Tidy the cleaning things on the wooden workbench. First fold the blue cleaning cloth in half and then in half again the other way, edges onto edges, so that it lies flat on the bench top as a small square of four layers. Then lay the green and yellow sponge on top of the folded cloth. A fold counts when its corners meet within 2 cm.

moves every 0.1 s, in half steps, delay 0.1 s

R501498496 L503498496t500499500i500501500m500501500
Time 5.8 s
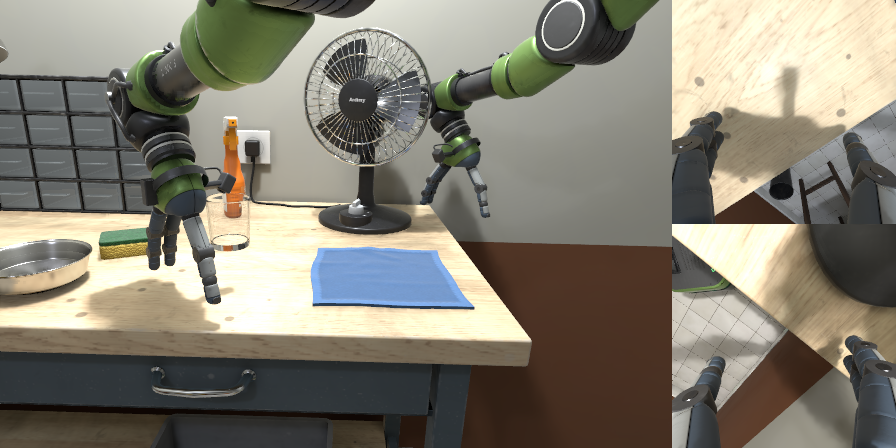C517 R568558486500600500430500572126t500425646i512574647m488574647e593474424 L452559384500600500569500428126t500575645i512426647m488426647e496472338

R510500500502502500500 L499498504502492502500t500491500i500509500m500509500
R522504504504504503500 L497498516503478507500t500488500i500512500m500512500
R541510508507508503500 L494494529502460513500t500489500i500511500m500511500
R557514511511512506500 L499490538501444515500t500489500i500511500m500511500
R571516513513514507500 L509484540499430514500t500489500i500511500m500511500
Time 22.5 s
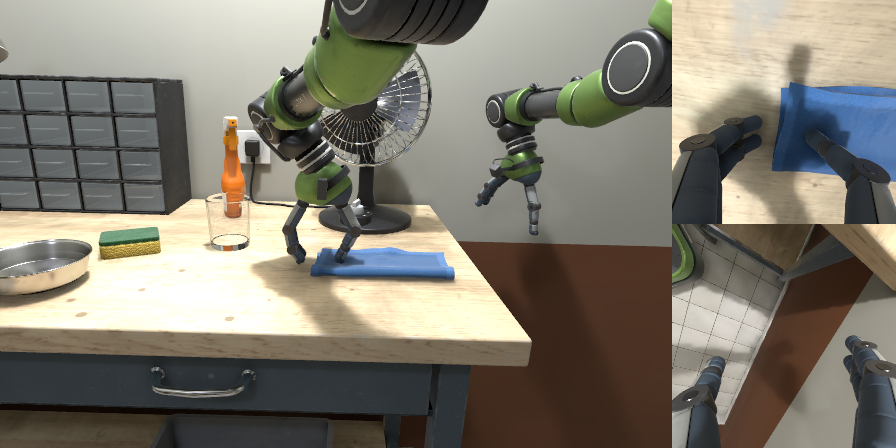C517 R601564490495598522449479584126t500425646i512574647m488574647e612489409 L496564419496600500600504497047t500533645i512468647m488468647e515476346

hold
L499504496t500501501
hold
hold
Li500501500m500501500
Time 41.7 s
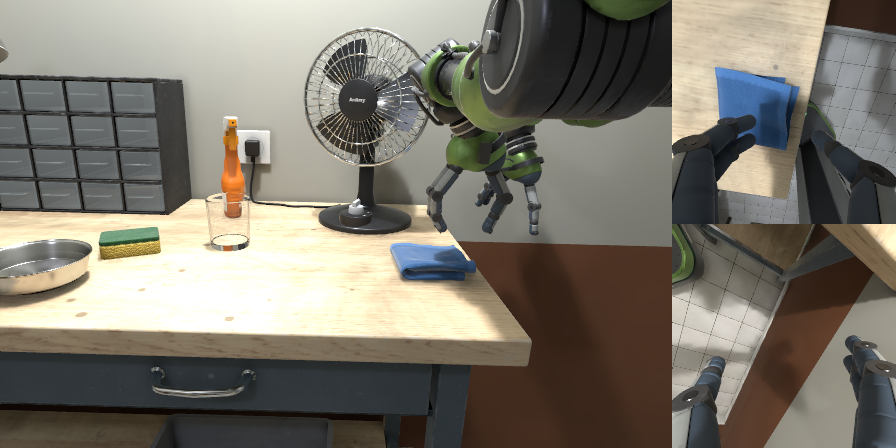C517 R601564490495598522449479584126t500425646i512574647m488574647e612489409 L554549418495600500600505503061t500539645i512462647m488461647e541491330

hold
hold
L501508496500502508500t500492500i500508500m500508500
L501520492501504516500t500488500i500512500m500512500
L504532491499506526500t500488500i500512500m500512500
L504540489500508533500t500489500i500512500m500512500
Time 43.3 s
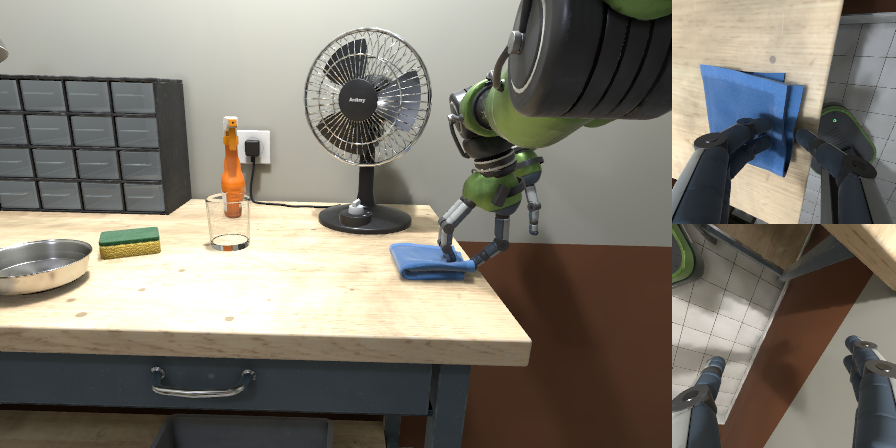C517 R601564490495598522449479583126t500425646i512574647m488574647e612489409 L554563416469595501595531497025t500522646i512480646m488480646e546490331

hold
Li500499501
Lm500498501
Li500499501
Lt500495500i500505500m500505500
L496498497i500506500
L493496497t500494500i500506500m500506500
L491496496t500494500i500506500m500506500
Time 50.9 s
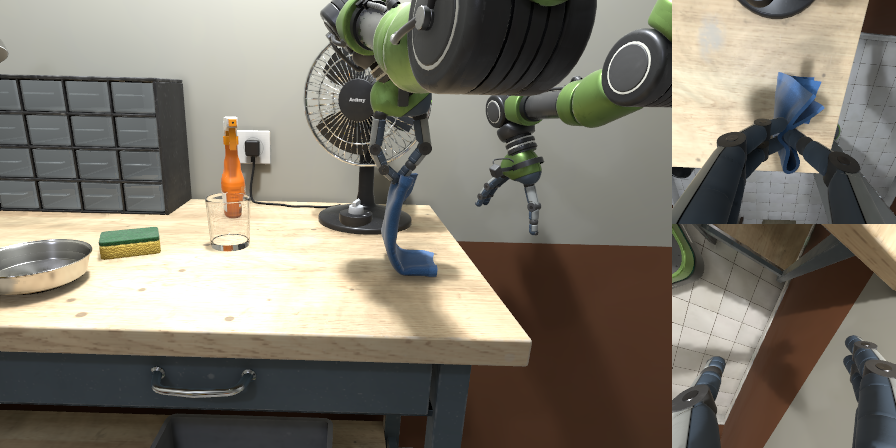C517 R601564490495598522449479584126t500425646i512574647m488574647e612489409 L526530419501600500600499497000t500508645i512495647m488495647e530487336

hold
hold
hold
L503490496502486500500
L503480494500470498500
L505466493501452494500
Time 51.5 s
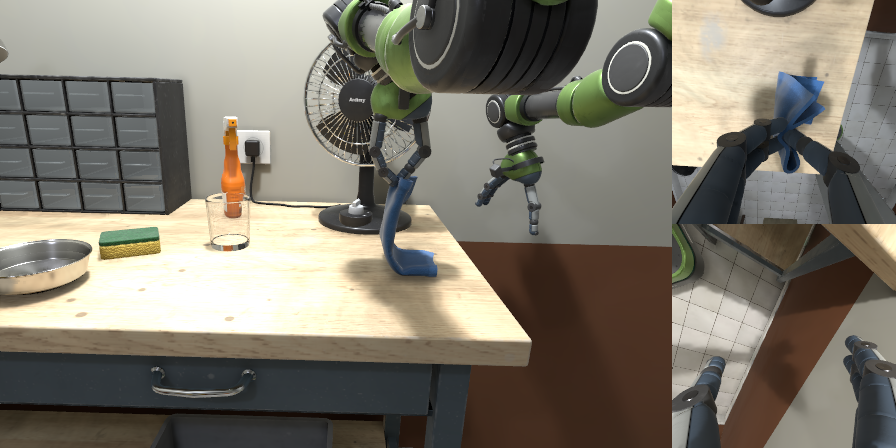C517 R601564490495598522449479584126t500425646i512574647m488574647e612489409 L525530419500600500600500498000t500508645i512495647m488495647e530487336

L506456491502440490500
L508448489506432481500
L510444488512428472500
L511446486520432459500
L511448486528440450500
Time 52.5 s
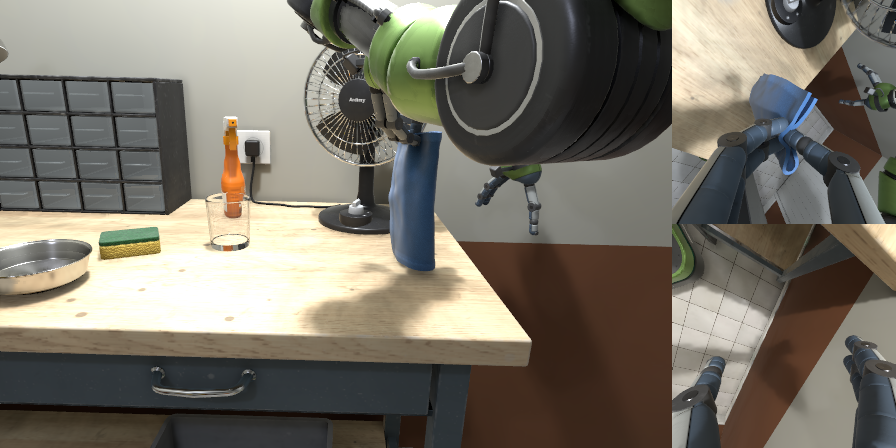C517 R601564490495598522449479584126t500425646i512574647m488574647e612489409 L530514416537587532566451557000t500508645i512496647m488495647e532496312

hold
hold
hold
hold
hold
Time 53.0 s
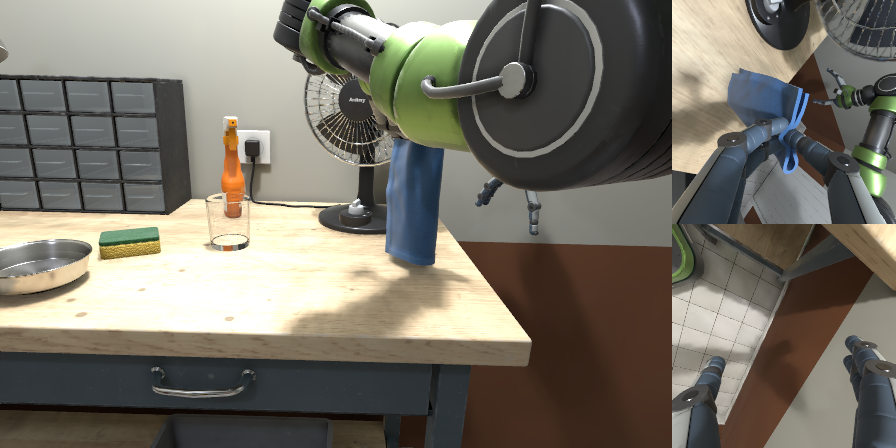C517 R601564490495598522449479584126t500425646i512574647m488574647e612489409 L530512416547577544556436552000t500508645i512496647m488495647e533498307

hold
hold
hold
hold
hold
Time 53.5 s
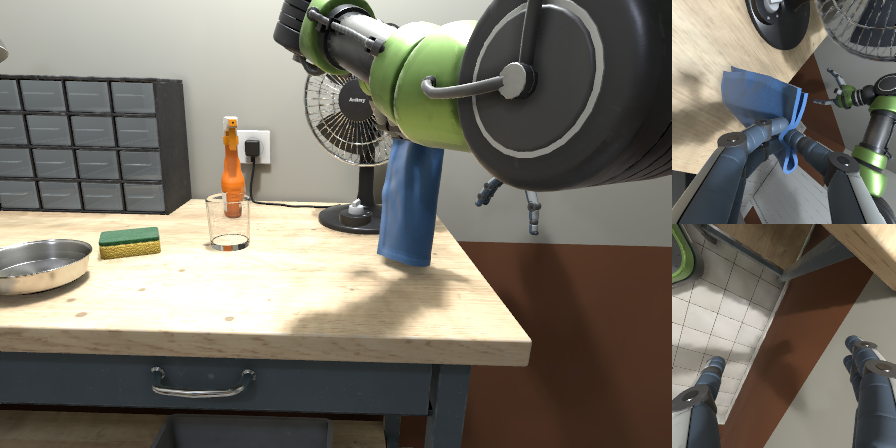C517 R601564490495598522449479584126t500425646i512574647m488574647e612489409 L530512416547577544556436552000t500508645i512496647m488495647e533498307

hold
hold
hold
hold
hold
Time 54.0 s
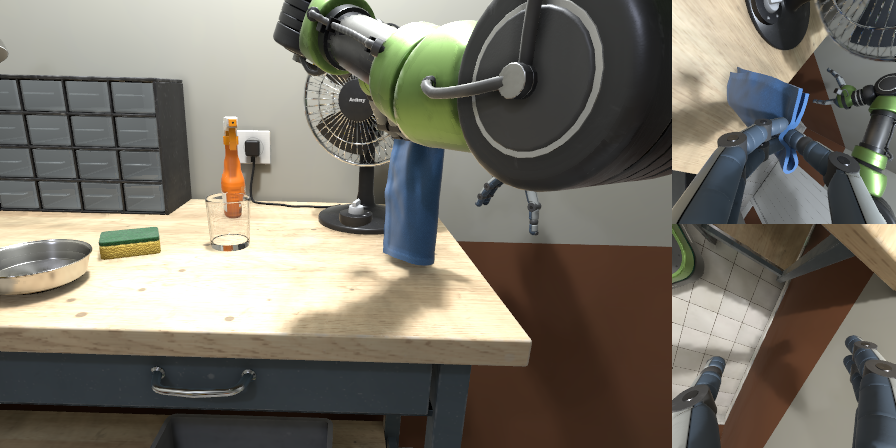C517 R601564490495598522449479584126t500425646i512574647m488574647e612489409 L530512416547577544556436552000t500508645i512496647m488495647e533498307

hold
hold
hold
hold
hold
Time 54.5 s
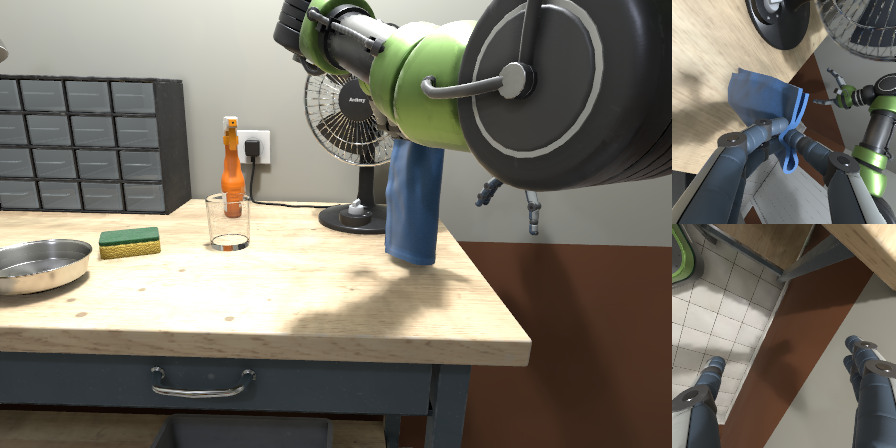C517 R601564490495598522449479584126t500425646i512574647m488574647e612489409 L530512416547577544556436552000t500508645i512496647m488495647e533498307

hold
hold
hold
L492508488
L481518480
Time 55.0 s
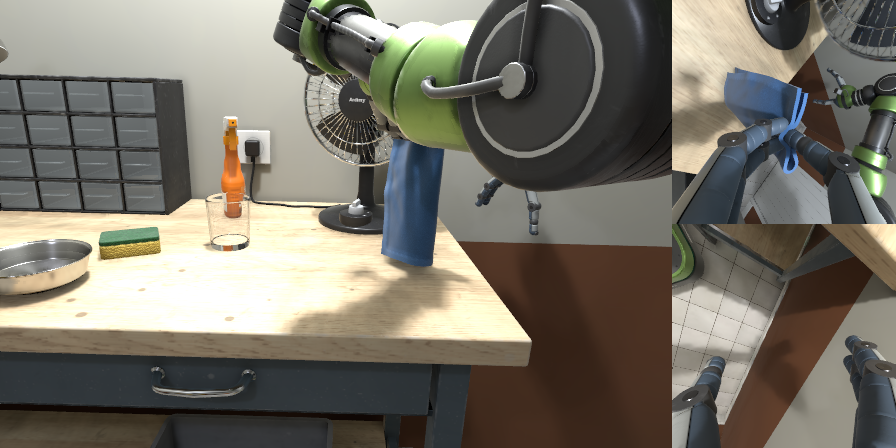C517 R601564490495598522449479584126t500425646i512574647m488574647e612489409 L530512416547577544556436552000t500508645i512496647m488495647e533498307

L468530465
L456538455
L445550445
L438558439
L435568435
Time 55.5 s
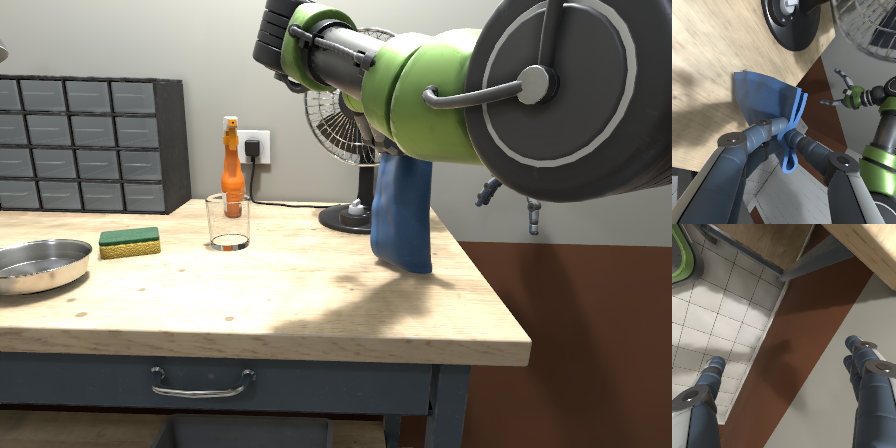C517 R601564490495598522449479584126t500425646i512574647m488574647e612489409 L524518410547577544556436552000t500508645i512496647m488495647e534498304

L433572434
L435572435495500503500
L440568442490500510500
L454558453477500524500
L470546468464500538500
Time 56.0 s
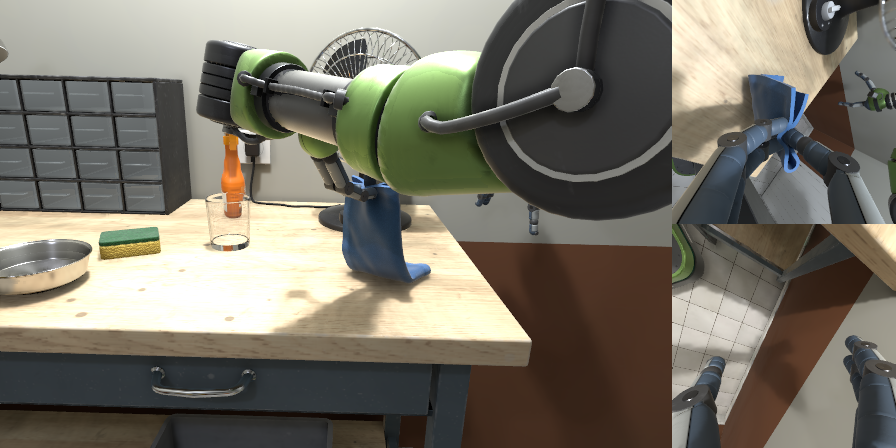C517 R601564490495598522449479584126t500425646i512574647m488574647e612489409 L511532398546578543557437553000t500508645i512496647m488495647e533499300

L487530483452500550500
L501516496444500559500
R500498498 L509504506444500559500
L512498512451500556500
L510496510466498540500
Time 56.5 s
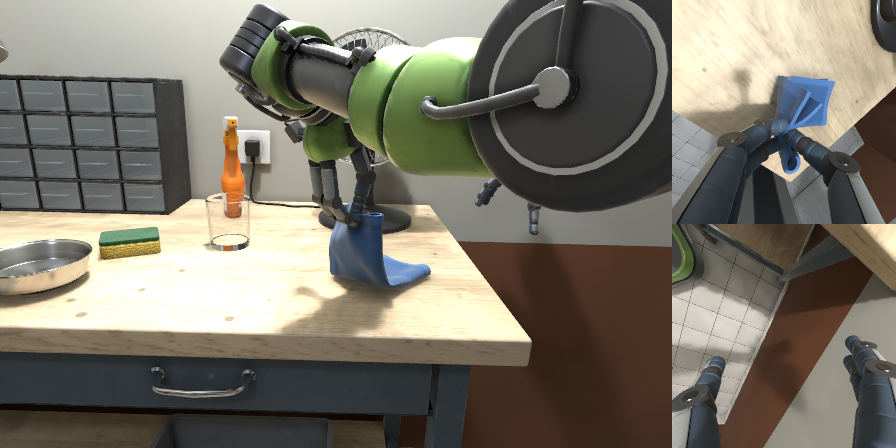C517 R601564490495597522449479583126t500425646i512574647m488574647e612489409 L507539394517597515571477566000t500508645i512496647m488495647e533498303

L505496505481498523500
hold
hold
hold
hold
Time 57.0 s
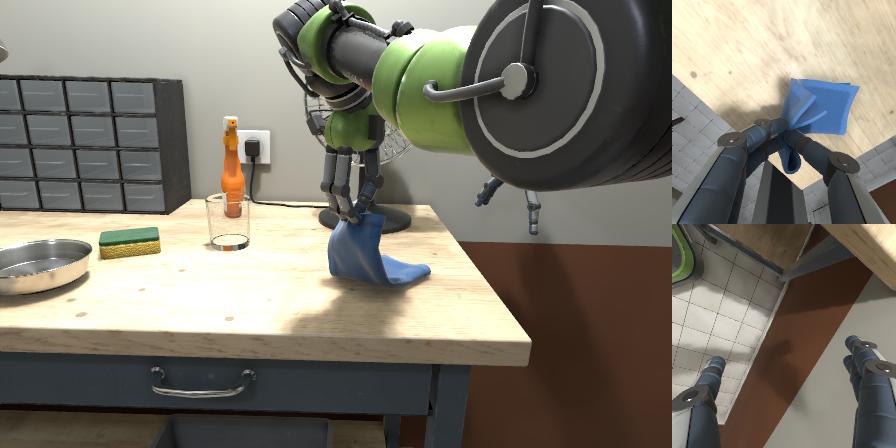C517 R600564490495598522449479583126t500425646i512574647m488574647e612489409 L508539395500600500573500569000t500508645i512496647m488495647e534498307

L506484503510500488500
L513468509523500476500
L517448516536500462500
L522436523546500452500
L525428527551500447500
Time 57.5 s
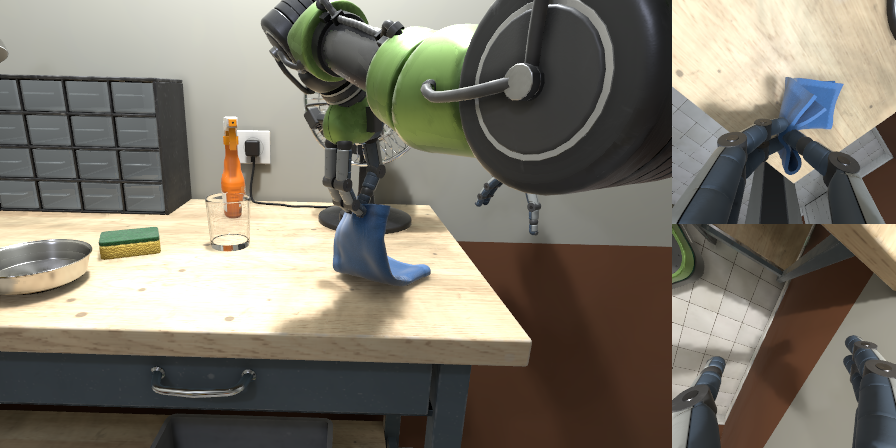C517 R601564490495598522449479584126t500425646i512574647m488574647e612489409 L510535397510599509572486568000t500508645i512496647m488495647e533498305

L525426529553500445500
L516432521549500448500
L506442513543500455500
L492458499531500467500
L480474486521500477500
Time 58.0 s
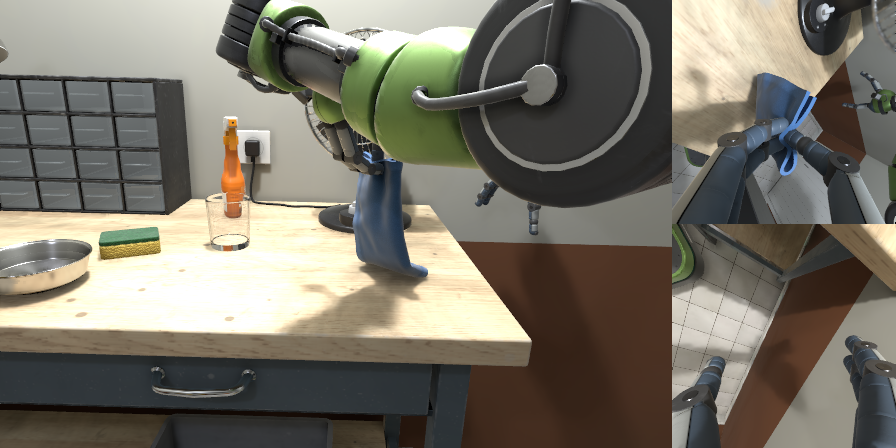C517 R600564490495598522449479584126t500425646i512574647m488574647e612489409 L514522403543581540559442556000t500508645i512496647m488495647e532498303

L468488476512500488500
L463498471
L472502476
L483502484
hold
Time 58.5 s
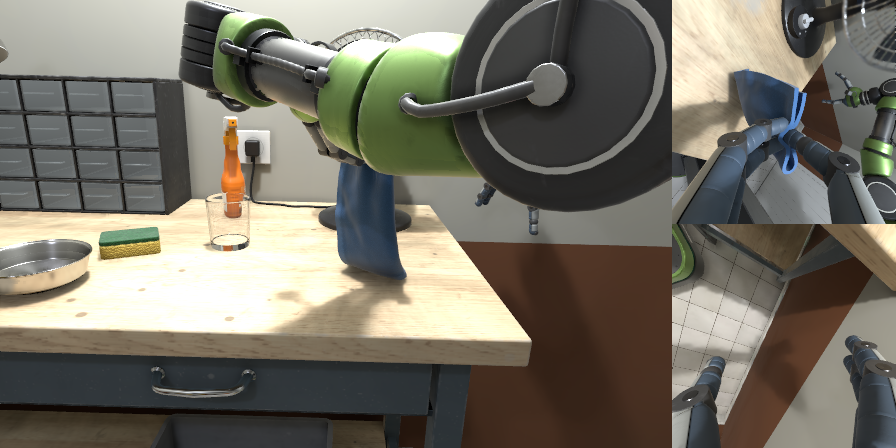C517 R600564490495597522449479583126t500425646i512574647m488574647e612489409 L509519400550572547553431549000t500508645i512496647m488495647e531498302

hold
hold
hold
L497502495510500490500
L493506493521500477500
L490510490528500469500
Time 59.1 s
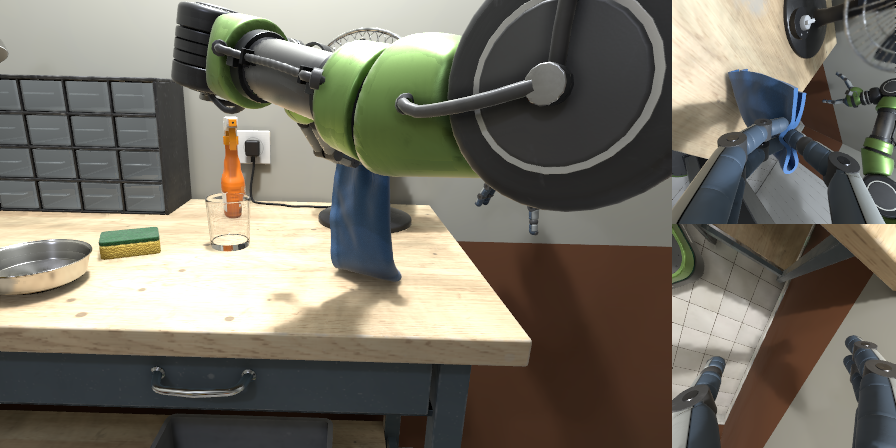C517 R601564490495598522449479584126t500425646i512574647m488574647e612489409 L508519399551572548553430549000t500508645i512496647m488495647e531498302

L486512487533500466500
L482512486533498464500
L480512486536498462500
L480512488536498462500
L480512486536500462500
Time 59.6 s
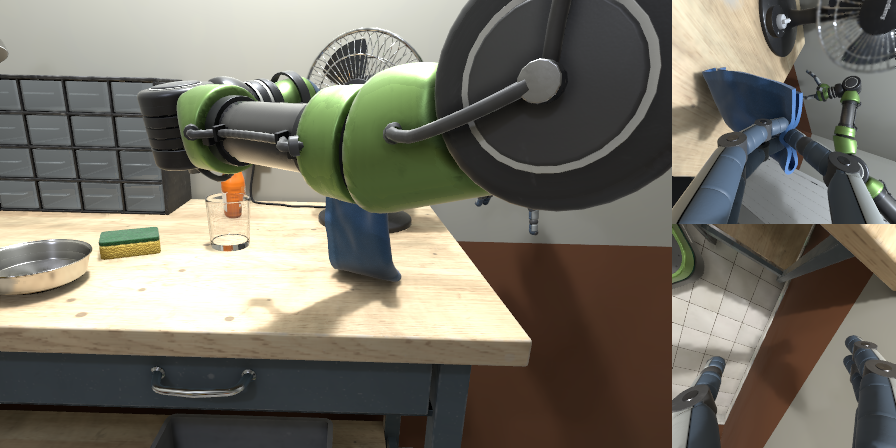C517 R600564490495598522449479584126t500425646i512574647m488574647e612489409 L506521398565547560534412532000t500508645i512496647m488495646e528498302

L480512486535500464500
L480510488533500466500
L486506489523500476500
hold
L497500495
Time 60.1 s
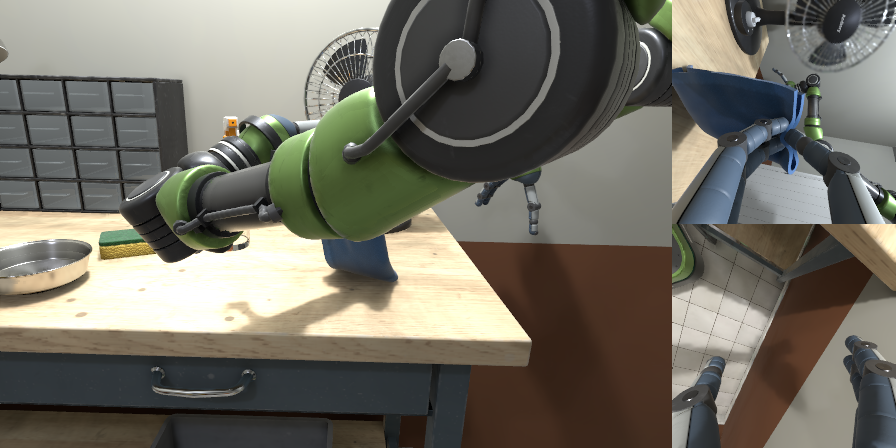C517 R600564490495597522449479583126t500425646i512574647m488574647e612489409 L502522396572515568511401510000t500508645i512496647m488495646e521496307

hold
hold
hold
hold
hold
L501492496505500495500
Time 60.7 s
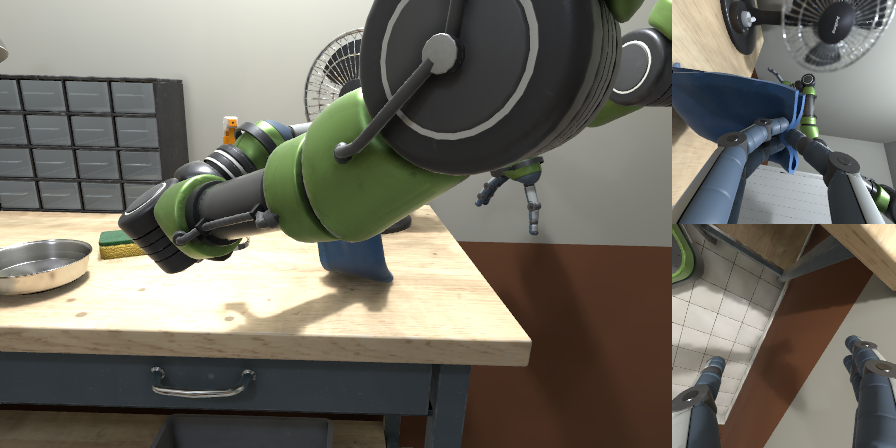C517 R600564490495598522449479584126t500425646i512574647m488574647e612489409 L502523395572512568509401508000t500508645i512496647m488495646e520496307

L499484496508500491500
L499480494508500491500
L497482495507500493500
L499488496505500495500
hold
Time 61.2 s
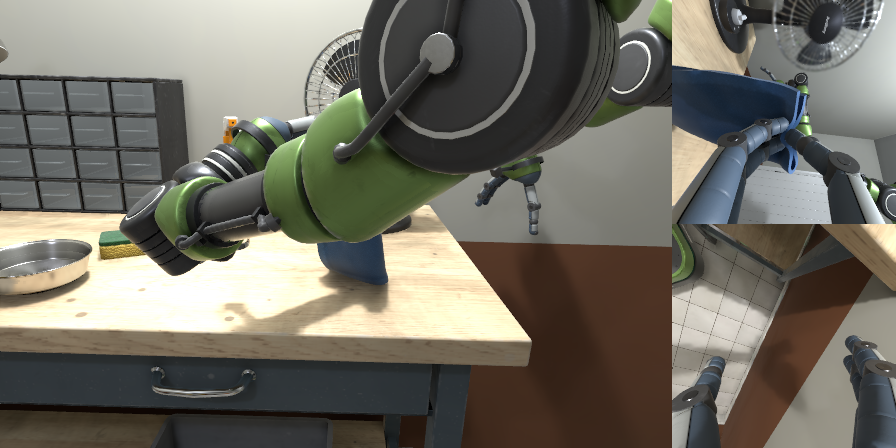C517 R600564490495597522449479583126t500425646i512574647m488574647e612489409 L501520395573506568505400504000t500508645i512496647m488495646e520495307

hold
hold
hold
hold
hold
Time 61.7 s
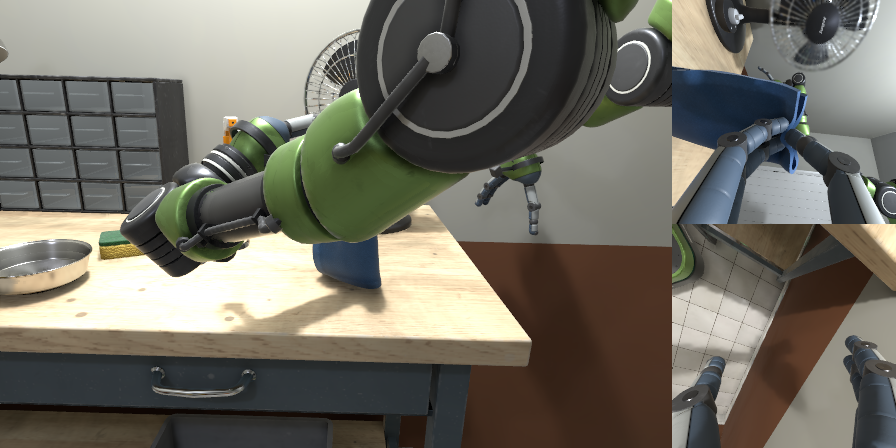C517 R600564490495598522449479584126t500425646i512574647m488574647e612489409 L501519395573505568504400503000t500508645i512496647m488495646e520495308

hold
hold
hold
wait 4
L495504493500500502500
L490510490497500504500
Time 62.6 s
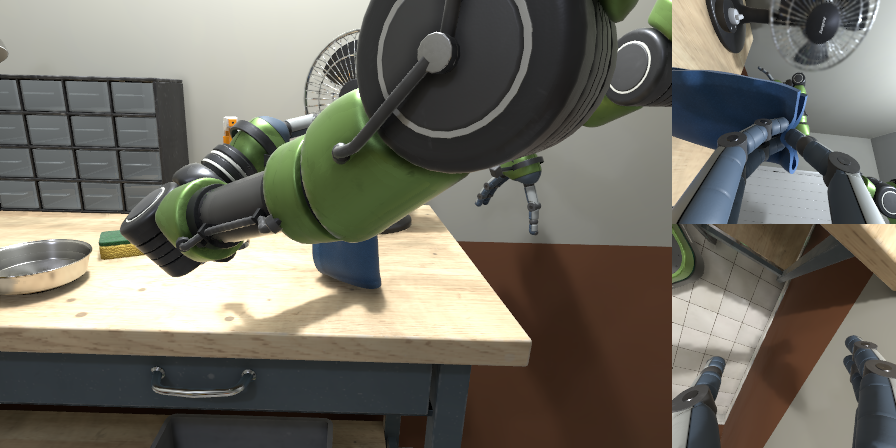C517 R600564490495598522449479584126t500425646i512574647m488574647e612489409 L501519395573505568504400503000t500508645i512496647m488495646e520495308

L483518484492500509500
L475524479485500515500
L469530472475500526500
L462534464467500536500
L460536462456500549500
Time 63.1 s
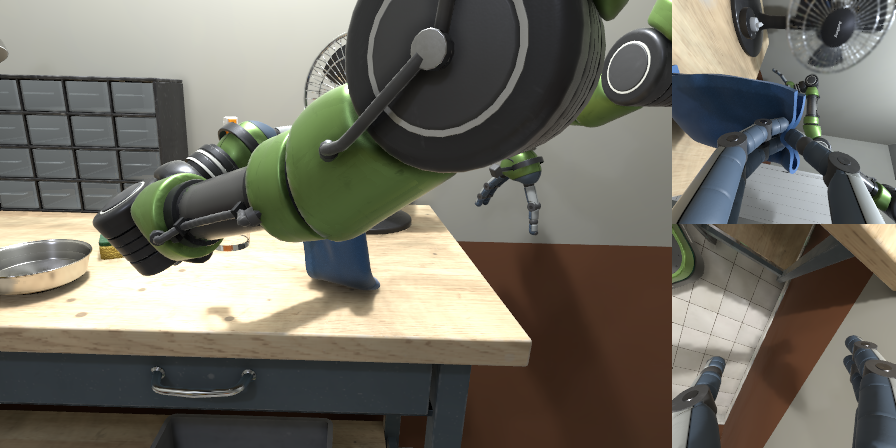C517 R600564490495598522449479584126t500425646i512574647m488574647e612489409 L497524392572519567514402513000t500508645i512496647m488495646e519495307

L460536462446500557500
L466532467437500565500
L471530472431500572500
L477524479428498578500
L485520483428498580500
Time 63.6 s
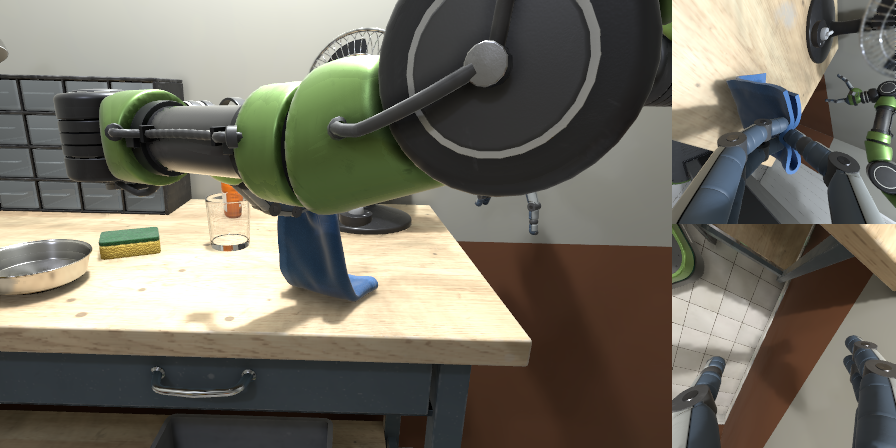C517 R600564490495597522449479584126t500425646i512574647m488574647e612489409 L490533385553569549551428547000t500508645i512496647m488495647e522497303

L490514490429498576500
L495512493434498571500
L498508498444500561500
L500506500456500549500
L500502500471500533500
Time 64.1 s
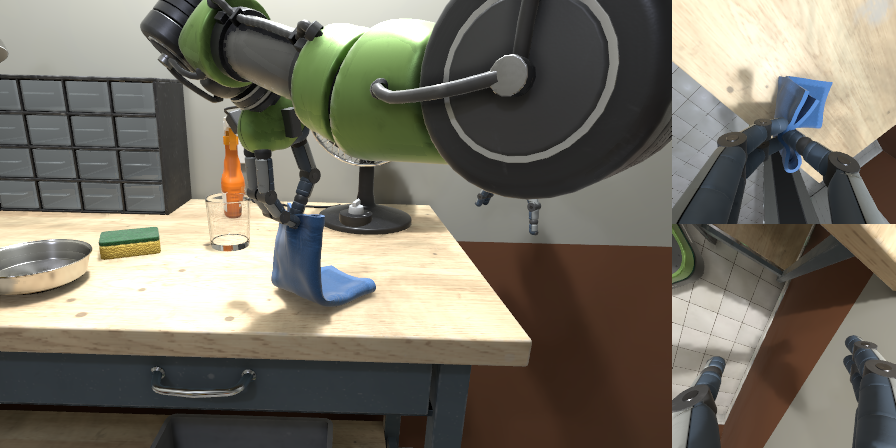C517 R600564490495598522449479584126t500425646i512574647m488574647e612489409 L487537383511599509572486568000t500507645i512496647m488495647e528498304

L500500498
hold
hold
hold
hold
L515502509497500506500
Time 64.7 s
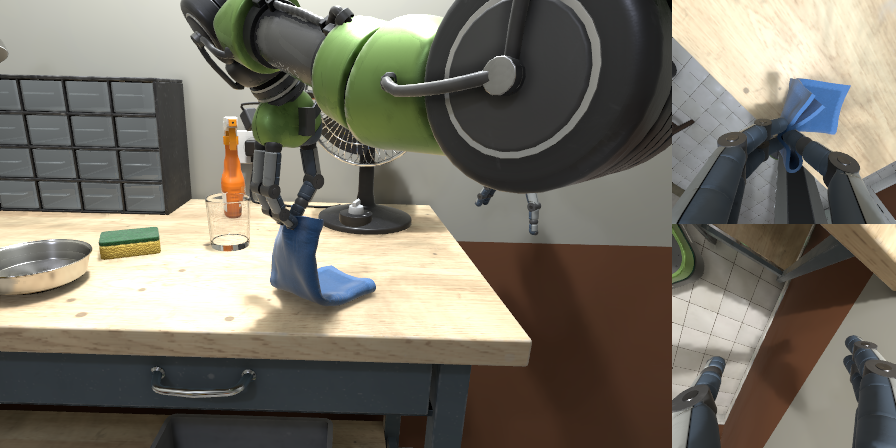C517 R600564490495597522449479584126t500425646i512574647m488574647e612489409 L487537383500600500573500568000t500507645i512496647m488495647e529497306

L530508522492500511500
L553524543484500517500
L567542555480500521500
L572562561477500522500
L570576558479500523500
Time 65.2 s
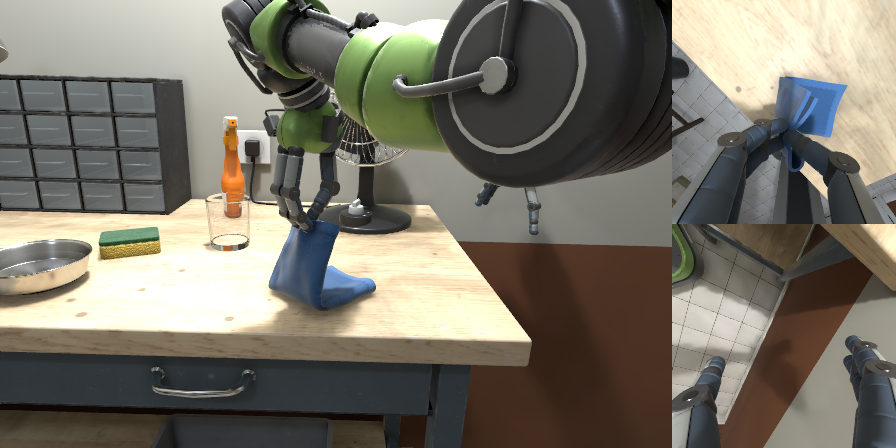C517 R600564490495597522449479584126t500425646i512574647m488574647e612489409 L493540388492599493573511568000t500507645i512496647m488495647e530497308

L558578548482500521500
L546574535486500518500
L532566522491500513500
L522556514495500507500
L511538506
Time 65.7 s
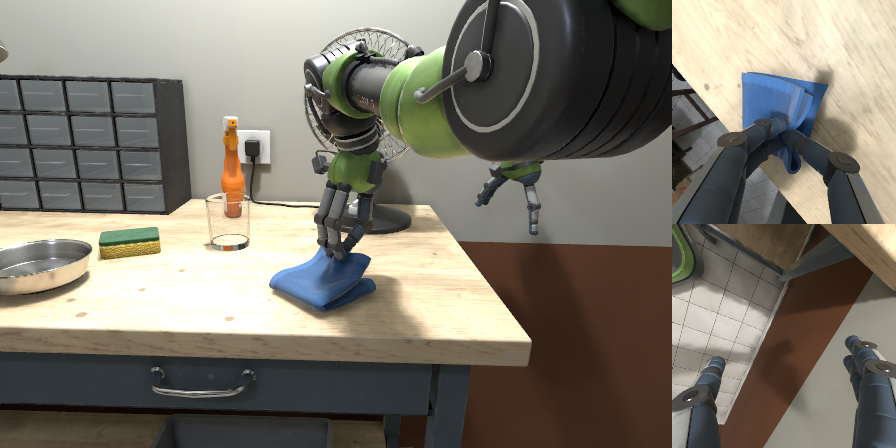C517 R601564490495598522449479584126t500425646i512574647m488574647e612489409 L504555398479596480570529566000t500507645i512496647m488495647e533496316

hold
hold
hold
hold
L502490498
L504486499
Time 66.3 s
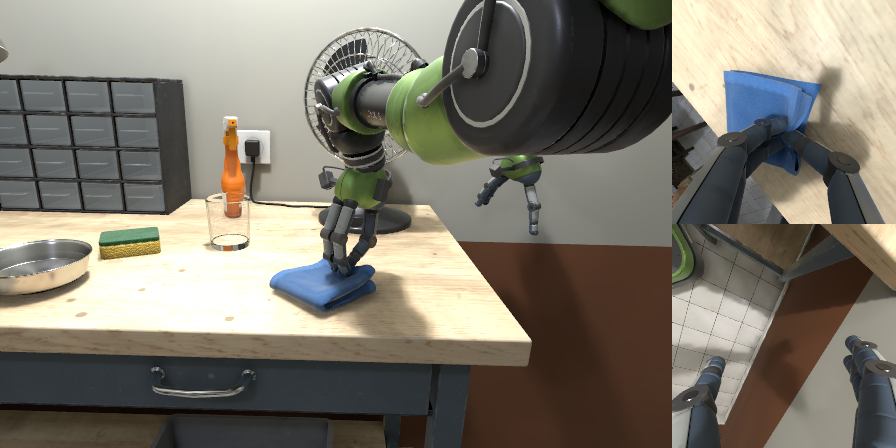C517 R601564490495598522449479584126t500425646i512574647m488574647e612489409 L505560399478595479569531565000t500507645i512496647m488495647e533495317

L504494501
L504508501
L502512500
hold
hold
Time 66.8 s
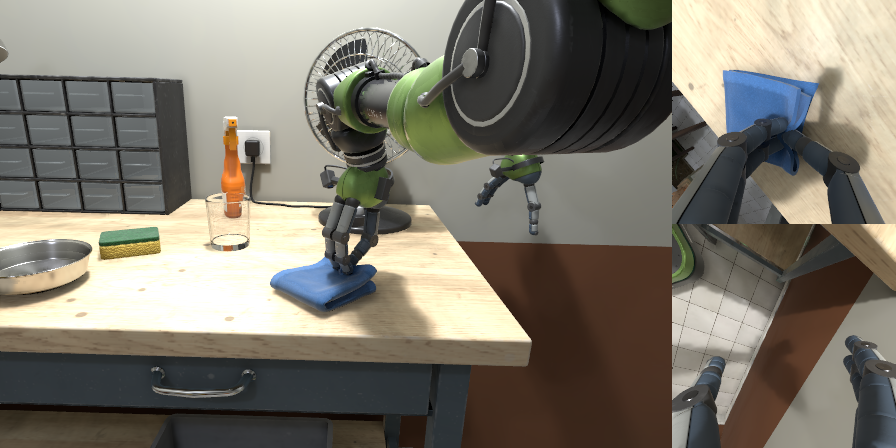C517 R601564490495598522449479584126t500425646i512574647m488574647e612489409 L506560399478595479569531565000t500507645i512496647m488495647e533495318

L500500498
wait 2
L504498501502500498500t500473483i500522487m500521487
L507494503505500497500t500493494i500503495m500503495
L511492508507500495500t500517500i500480499m500481499
L513490509508500491500t500526501i500473500m500475500
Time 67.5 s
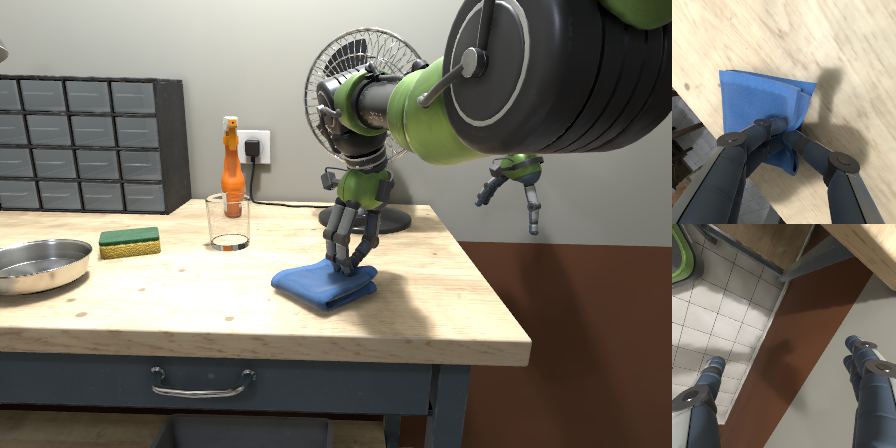C517 R601564490495598522449479584126t500425646i512574647m488574647e612489409 L507560400479596480570529565000t500507644i512495646m488494647e533495318

L514484511510500488500t500529502i500472500m500473500
L514478511513500486500t500516501i500484501m500484501
L513466509515500485500t500505500i500494500m500494500
L511456506516500483500i500500501
L506448501516500483500i500501500m500501500
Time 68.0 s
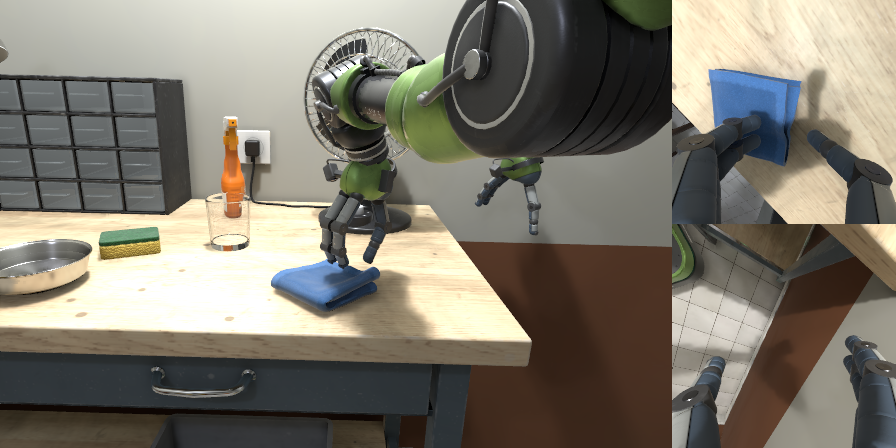C517 R601564490495598522449479584126t500425646i512574647m488574647e612489409 L509557403486598487571519567051t500534645i512467646m488467646e533496316

L501446496515500485500
L497458495
L497474495507500493500
hold
hold
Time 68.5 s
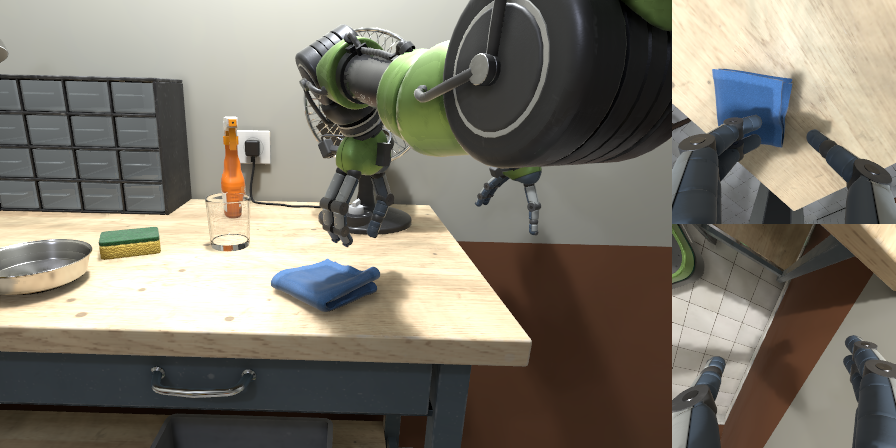C517 R601564490495598522449479584126t500425646i512574647m488574647e612489409 L510548403495600496573507568049t500534645i512468646m488468646e533496314

L500498498500500500500
hold
L489492502500496502500t500509500i500491500m500491500
L468480508501488504500t500517500i500483500m500483500
L437462519503478507500t500517500i500482500m500483500
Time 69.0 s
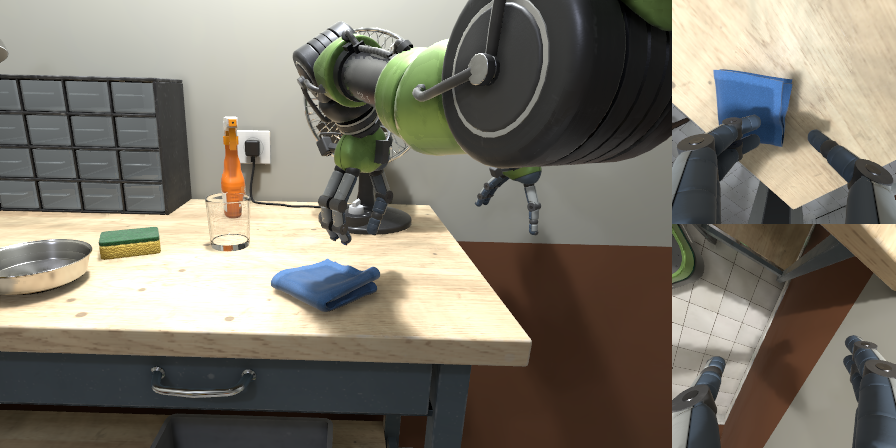C517 R601564490495598522449479584126t500425646i512574647m488574647e612489409 L509547404495600496572506569057t500538645i512464647m488464647e532496313

L411446528502468509500i500488500m500488500
L389432536504460509500t500505500
L372424541506452511500
L362418543506450513500
L357416544508448514500
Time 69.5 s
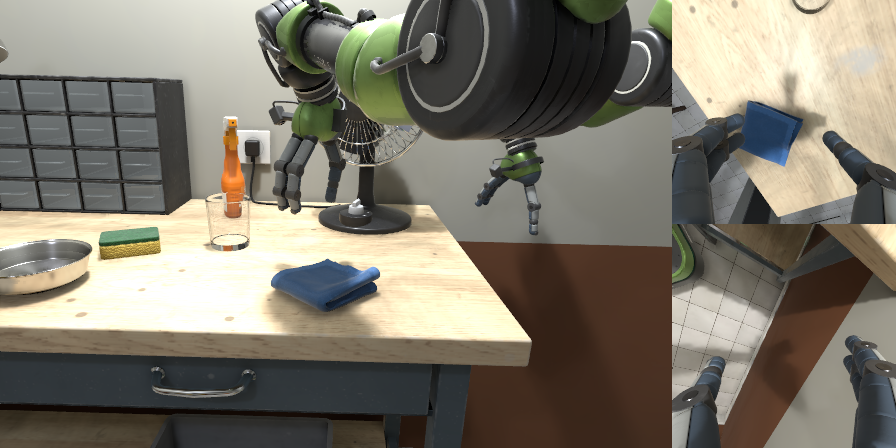C517 R600564490495598522449479584126t500425646i512574647m488574647e612489409 L490536410490599497552508585086t500552645i512449647m488449647e527493320

L356414542508448514500
L354414541507448516500
L354412539507448516500
L354412539509448516500
L354410537510448514500
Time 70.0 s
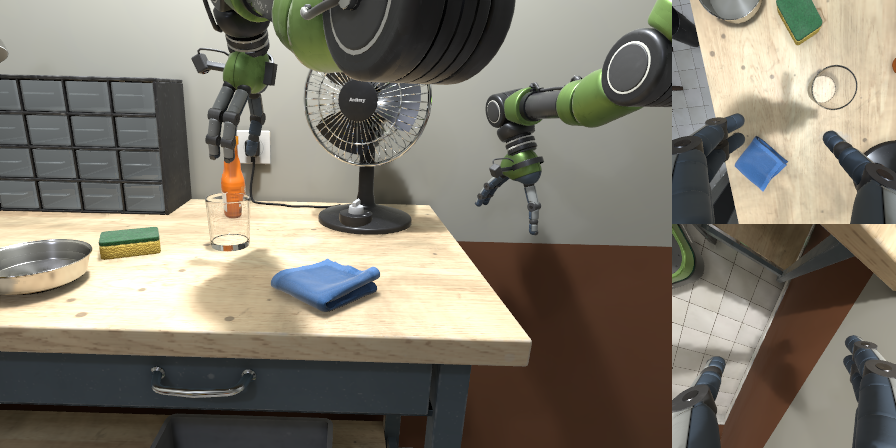C517 R600564490495598522449479584126t500425646i512574647m488574647e612489409 L461519420483598496518507598086t500552645i512449647m488449647e515485333

L357410536510448514500
L357408534512448514500
L358408532511448516500
L365410527511450516500
L377418523512456514500
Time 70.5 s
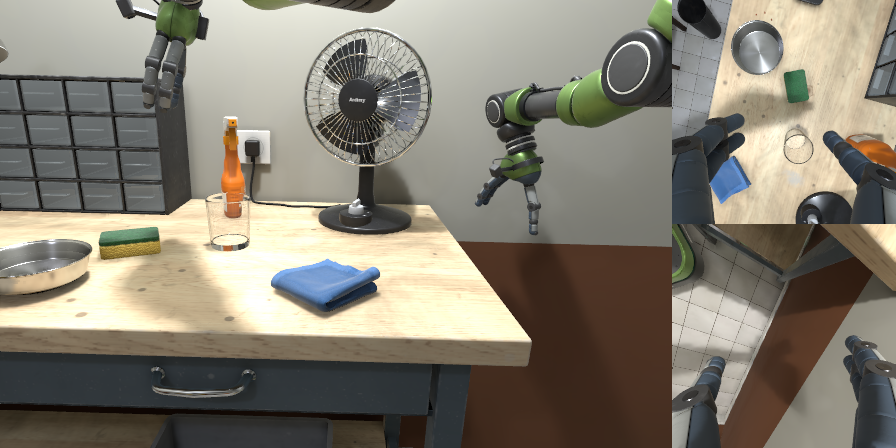C517 R600564490495598522449479584126t500425646i512574647m488574647e612489409 L431502427475597495482501598086t500552645i512449647m488449647e501470344

L397428517512464512500
L418442513510472512500
L444458508508480510500
L469474502
hold
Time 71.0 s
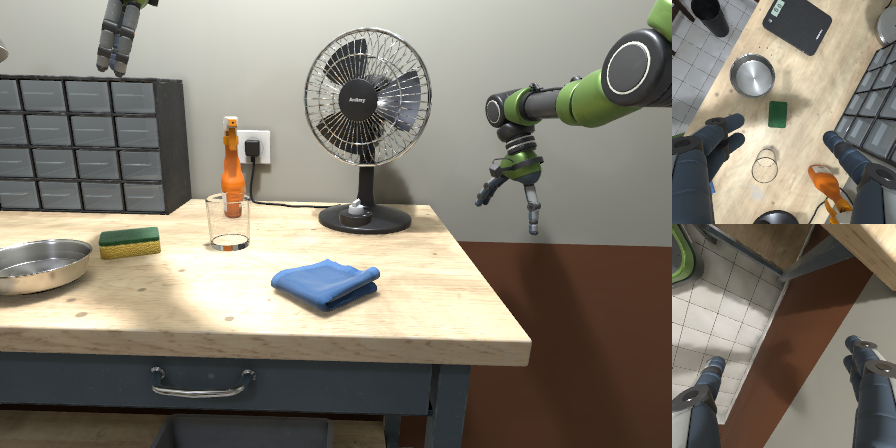C517 R600564490495598522449479584126t500425646i512574647m488574647e613489409 L413490431469595495461492592086t500552645i512449647m488449647e492456352

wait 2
L501498496500500500500
L501500496
R500502498 L501504496
R500512498e497512504 L501512496e497506504
R501524496e497526504 L501524496e497518504
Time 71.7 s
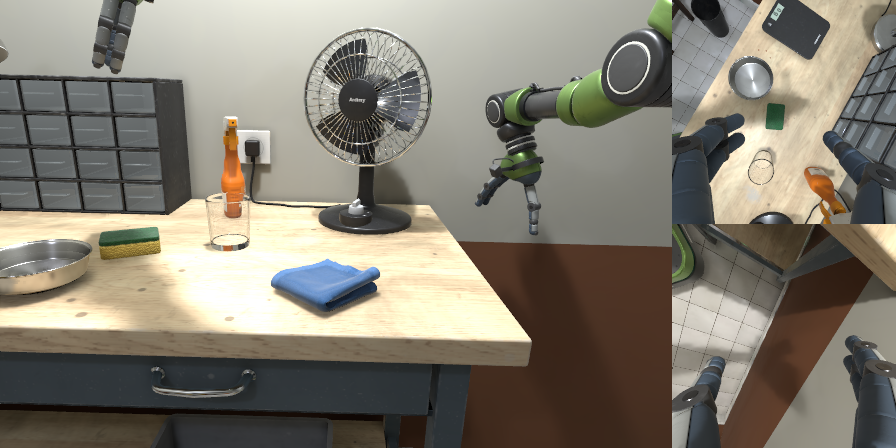C517 R600564490495598522449479584126t500425646i512574647m488574647e613489409 L412489431468595495460491591086t500552645i512449647m488449647e491454352

R501536496e498540502 L501538496e497534504
R500546498e497548504 L500548498e497542504
R500558498e497552506 L501558496e497550504
R500566498e497554506 L501566496e498552502
R500564498e497554506 L501564496e498552502
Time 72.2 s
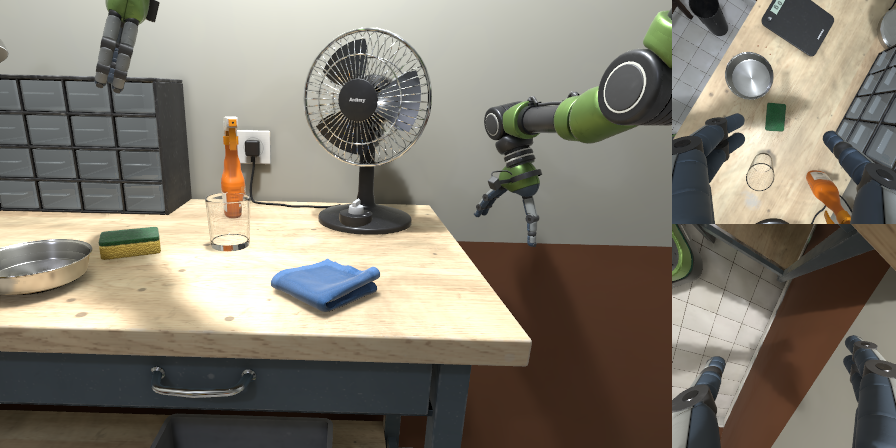C517 R601572490495598522449479584126t500425646i512574647m488574647e613497409 L412497431468595495460492591086t500552645i512449647m488449647e491462352

R500558498e497554504 L501558496e498550502
R500554498e497554504 L501554496e497550504
R501554496e497554504 L501554496e497550504
R501556496e497554504 L501556496e497550504
R501554496e497554504 L501554496e497550504
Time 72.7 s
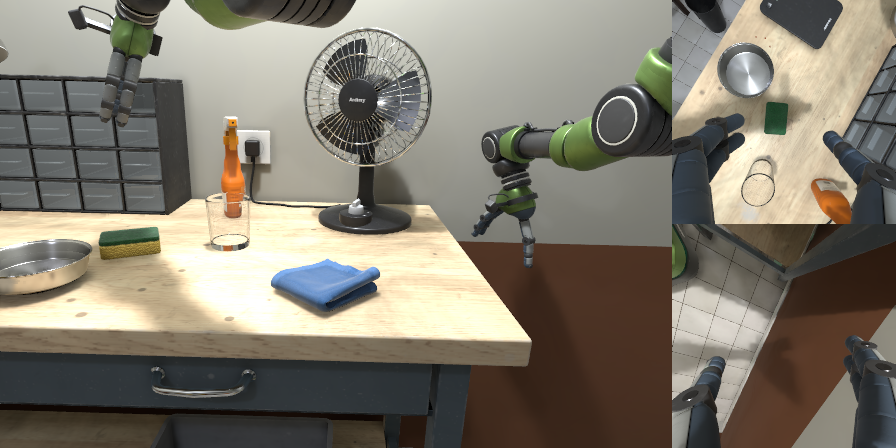C517 R601585490495597522449479583126t500425646i512574647m488574647e612508409 L412509431468595495460492591086t500552645i512449647m488449647e491474352

R500556498e497554504 L501556496e497550504
R500552498e497554504 L501554496e497550504
R500554498e497554504 L501556496e497550504
R500552498e497554504 L501552496e497550504
R498554498e497554504 L501554496e497550504
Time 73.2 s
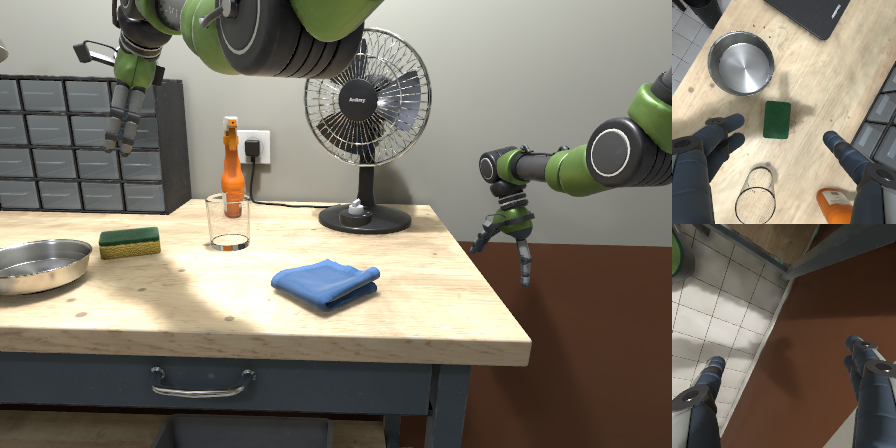C517 R601596490495597522449479583126t500425646i512574647m488574647e612519409 L412521431468595495460492591086t500552645i512449647m488449647e491485352

R498554498e497554504 L501554496e497550504
R500554498e497554504 L500554498e497550504
R500554498e500556502 L500554498e497550504
R500554498e500556502 L501554496e497552504
R500556498e497556504 L501556496e498552502
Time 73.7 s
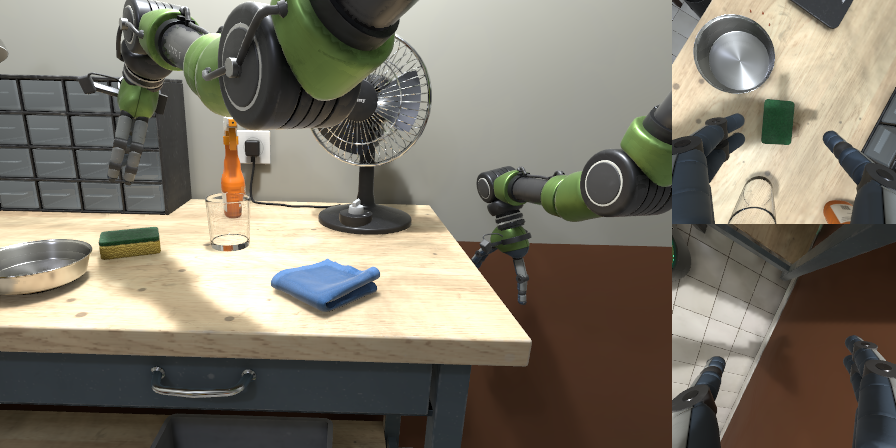C517 R600607490495597522449479583126t500425646i512574647m488574647e612531409 L412532431468595495460492591086t500552645i512449647m488449647e491496352

R501556496e497556504 L501556496e498552502
R500556498e499556504 L501556496e498552502
R500552498e500556502 L501554496e497552504
R500546498e500558500 L501548496e497550504
R500536498e500552500 L500538498e497542504
